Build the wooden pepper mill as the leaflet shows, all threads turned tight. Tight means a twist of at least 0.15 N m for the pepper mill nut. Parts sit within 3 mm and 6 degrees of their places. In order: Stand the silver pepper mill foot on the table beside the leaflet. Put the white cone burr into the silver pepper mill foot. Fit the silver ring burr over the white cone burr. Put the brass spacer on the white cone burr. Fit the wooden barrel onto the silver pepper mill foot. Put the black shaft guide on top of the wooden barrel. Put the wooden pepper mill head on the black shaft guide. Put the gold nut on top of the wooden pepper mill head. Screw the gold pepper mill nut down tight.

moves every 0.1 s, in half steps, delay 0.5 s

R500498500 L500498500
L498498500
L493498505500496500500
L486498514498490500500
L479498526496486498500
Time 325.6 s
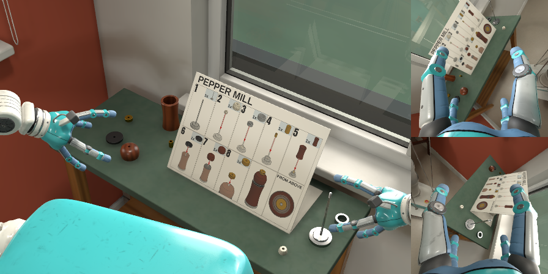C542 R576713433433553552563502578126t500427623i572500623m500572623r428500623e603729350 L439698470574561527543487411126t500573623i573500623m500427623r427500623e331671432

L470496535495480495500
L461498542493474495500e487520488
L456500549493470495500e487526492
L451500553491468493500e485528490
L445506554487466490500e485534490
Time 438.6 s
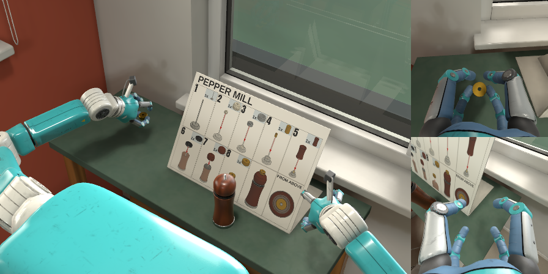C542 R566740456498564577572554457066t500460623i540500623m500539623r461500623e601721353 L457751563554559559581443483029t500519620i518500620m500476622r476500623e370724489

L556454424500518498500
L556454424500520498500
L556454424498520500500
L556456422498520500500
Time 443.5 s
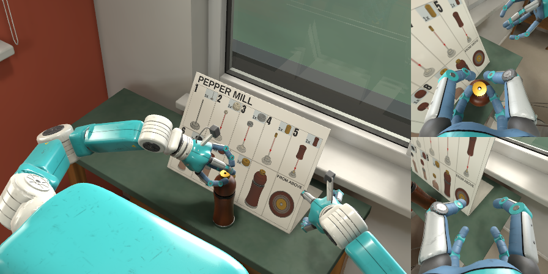C542 R566740456498564577572554457066t500460623i540500623m500539623r461500623e601721353 L514732480581559501543443430029t500519620i518500620m500476622r476500623e407727499

Lt500507502i507500502m500500499r501500499
Lt500513503i514500503m500492501r493500501
Lt500515502i516500503m500489501r490500501
Lm500489501r489500501
Lt500505500m500494500r493500500
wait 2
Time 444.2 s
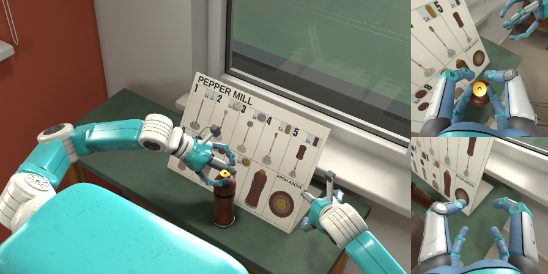C542 R566740456498564577572554457066t500460623i540500623m500539623r461500623e601721353 L514732480581559501543443430037t500525622i524500622m500474622r474500623e407727499

Lr497500500
Lr496500500
Lr496500501
hold
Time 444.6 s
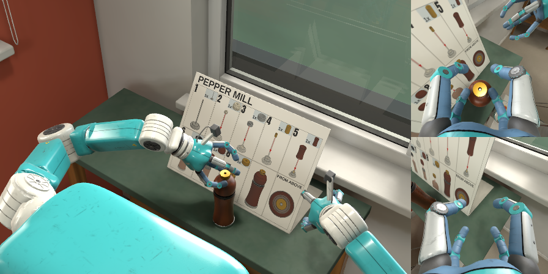C542 R566740456498564577572554457066t500460623i540500623m500539623r461500623e601721353 L514732480581559501543443430057t500535623i535500623m500465623r466500623e407727499

hold
Rt500493500i507500500m500508500r492500500 L498482498494496503500t500495500i495500500m500504500r503500501
Rt500484500i516500500m500516500r484500500 L498466500483492506500r504500500
Rt500482500i518500500m500518500r482500500 L496452503468488514500m500504500r505500500
L492446503453484525500t500498500i496500499m500503500r505500499
L490454503442476533500t500494498i491500497m500509498r509500497
R498498500500498500500 L488468503439464541500t500499500i497500500m500502500r503500500
R490504501504490502500 L486480502442452543500t500501501i502500501m500499501r498500501
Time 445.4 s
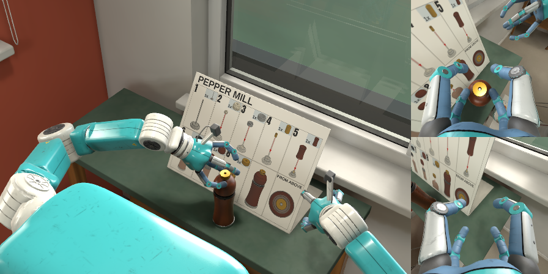C542 R566740456498564577572554457073t500457623i543500623m500543623r457500623e601721353 L514729480580561500545441433053t500533623i533500623m500466623r466500624e409725500

R478512501508480503500 L486490500448442544500t500503501m500497501
R465520504512472503500 L490498499457436543500
R455524507511466505500 L492500497463430542500
R449526508513464508500 L492504497469424541500
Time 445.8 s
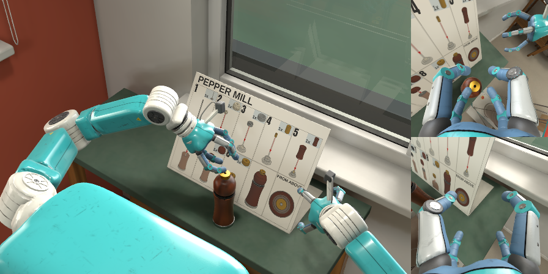C542 R566740456498564577572554457103t500441623i558500623m500558623r442500623e601721353 L512720481567573486566433466041t500527622i526500622m500473622r474500622e416716503

R446528510515464510500 L494506497475420537500
R442528509515466510500 L498508498478418532500
R440528511517468512500 L500510496480418530500
R436528512520470515500 L500512496484416528500
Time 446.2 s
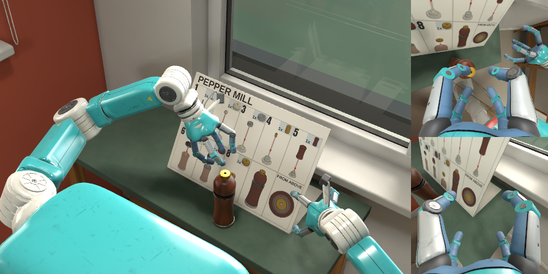C542 R560744457483559579576559473104t500441623i558500623m500558623r442500623e600724350 L509719481548586482587457523046t500530623i529500623m500471623r471500623e423708503

R436528516522472515500e483534524 L502514496489414527500e521464496
R435526522524478515500e476542531 L504516497489412523500
R436522529527484513500 L506516497491410521500e523466493
R446520528521488511500 L508518497494412519500e525468491
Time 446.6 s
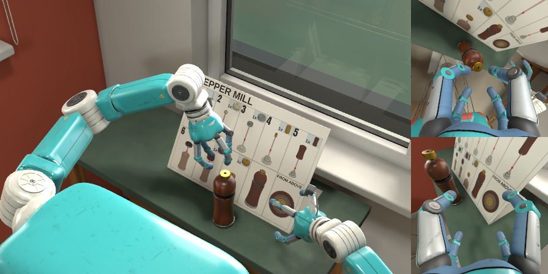C542 R548750459459548577575566499104t500441623i558500623m500558623r442500623e598730352 L508722481532594488564488576046t500530623i530500623m500470623r470500623e429703503

R457514525517492508500 L510518497494412517500e527480489
R463510524515494506500 L510520497496420516500
R465508526513496506500 L510520497498428514500
R467508526511496505500 L508520497499440510500e519488490
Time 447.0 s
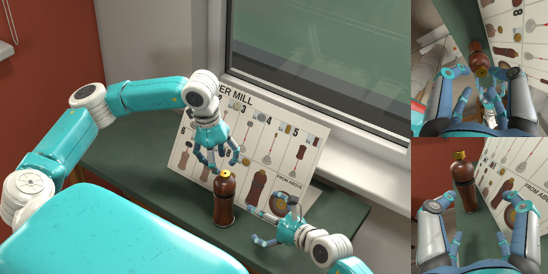C542 R533756463440529575565572524104t500441623i558500623m500558623r442500623e593740358 L509726481518598495505504600046t500530623i530500623m500470623r470500623e434696501

R466506528510496503500 L506518499499454508500e513484492
R468506528508498503500 L504512500499468506500e510488497
R468504528506498503500e482514516 L502508498500480504500e508500497
R473502525e475510527 L500504498500490502500
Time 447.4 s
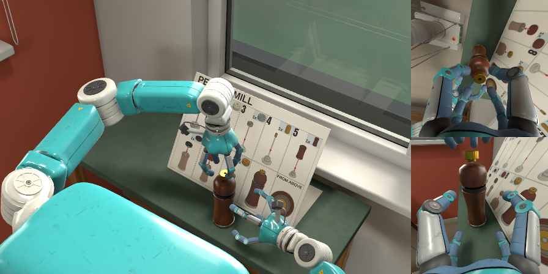C542 R524759470435516574559572537104t500441623i558500623m500558623r442500623e583752363 L511731481506600500445504583046t500530623i530500623m500470623r470500623e440693499

R479500522502498500500e473510523
R489500511e484506512 L498498498
R496498502e498502504
hold
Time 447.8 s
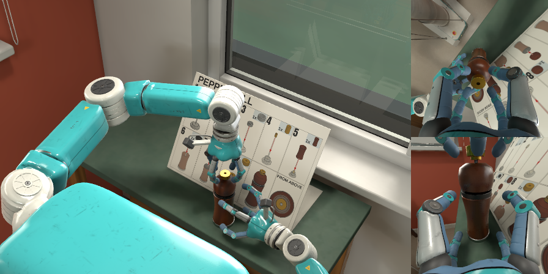C542 R517761476433508573556571543104t500441623i558500623m500558623r442500623e575758369 L512735481500600500421500562046t500530623i530500623m500470623r470500623e443691498

hold
R494498497 L502496496
R493502495t500506500i496500500m500496500r504500500 L507496495t500496500i496500500m500504500r505500500
Rt500514500i489500500m500488500r511500500 Lt500488500i488500500m500512500r512500500
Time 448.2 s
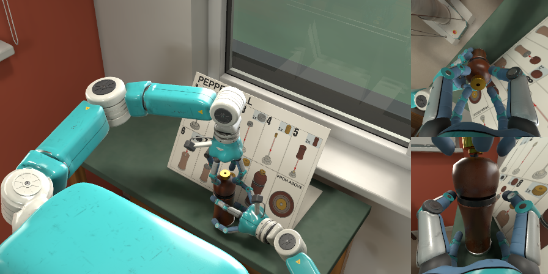C542 R513762480432507573555571544104t500441623i558500623m500558623r442500623e571759372 L512735481500600500420500560046t500530623i530500623m500470623r470500623e443691498

Ri488500500m500488500r511500500 Lt500488500i488500500r512500500
Ri489500500m500488500r511500500 Lt500495499i496500499m500505499r504500499
Rt500492500i498500500m500498500r502500500 Lt500496498i493500497m500506497r507500497
Rt500498500i493500500m500493500r507500500 L500498498t500492496i488500494m500512494r512500494
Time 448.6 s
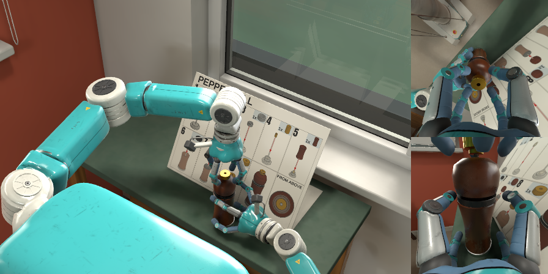C542 R513762480432507573555571544104t500441623i558500623m500558623r442500623e571760372 L513735480500600500420500560046t500530623i529500623m500470623r470500623e444691497

Rt500506500i484500498m500485498r515500498 Lt500494497i490500496m500509496r510500496
Rt500514499i478500496m500479496r521500496 Li493500497m500504498r506500497
Lt500494497i491500495m500506497r507500496
Rt500510499i482500497m500483497 Lt500493496i488500494m500508496r509500495
